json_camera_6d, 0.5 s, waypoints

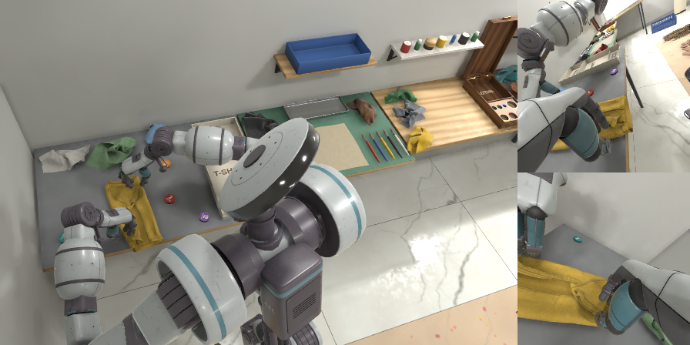R -485 42 1773, -12 61 79, -99 2 -16, 22, tips 21 37 153, 30 79 154, 6 80 154. L -496 226 1633, -11 62 78, -67 53 -51, 21, tips 21 -37 153, 30 -79 155, 6 -79 154. Base. Camera 1531, 10 -61 -78
{"right": {"position": [-0.485, 0.042, 1.773], "rotation": [0.117, 0.793, -0.597, -0.986, 0.023, -0.163], "gripper": 0.022, "thumb": [0.021, 0.037, 0.153], "index": [0.030, 0.079, 0.154], "middle": [0.006, 0.080, 0.154]}, "left": {"position": [-0.496, 0.226, 1.633], "rotation": [0.733, 0.578, -0.359, -0.672, 0.533, -0.514], "gripper": 0.021, "thumb": [0.021, -0.037, 0.153], "index": [0.030, -0.079, 0.155], "middle": [0.006, -0.079, 0.154]}, "base": [0.000, 0.000, 0.000]}

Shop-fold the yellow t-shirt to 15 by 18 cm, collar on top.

{"right": {"position": [-0.472, 0.013, 1.758], "rotation": [-0.227, 0.754, -0.616, -0.967, -0.249, 0.051], "gripper": 0.036, "thumb": [0.021, 0.030, 0.153], "index": [0.030, 0.086, 0.154], "middle": [0.006, 0.086, 0.154]}, "left": {"position": [-0.540, 0.153, 1.636], "rotation": [0.919, 0.358, -0.167, -0.382, 0.700, -0.604], "gripper": 0.036, "thumb": [0.021, -0.030, 0.153], "index": [0.030, -0.086, 0.155], "middle": [0.006, -0.086, 0.154]}, "base": [0.000, 0.000, 0.000]}
